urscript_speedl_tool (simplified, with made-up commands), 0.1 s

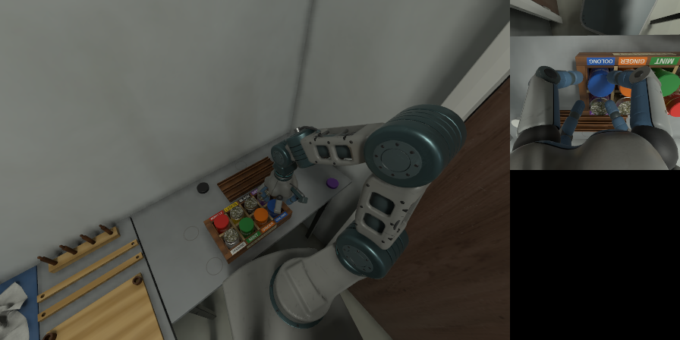R 86 646 389, -1 100 2, -99 -2 15, 62, tips 0 -41 157, 41 0 158, 0 41 157, -41 0 158. Base. Camera 760, 0 77 64, 100 0 0

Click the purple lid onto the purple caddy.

speedl(in_tool([-0.130, -0.163, -0.036, 0.00, 0.00, 0.00]), a=5)
rq_move(154)
set_thumb([0.000, -0.010, 0.000])
set_index([0.000, 0.000, 0.000])
set_middle([0.000, 0.000, 0.000])
set_ring([0.000, 0.000, 0.000])
set_base([0.000, 0.000, 0.00])
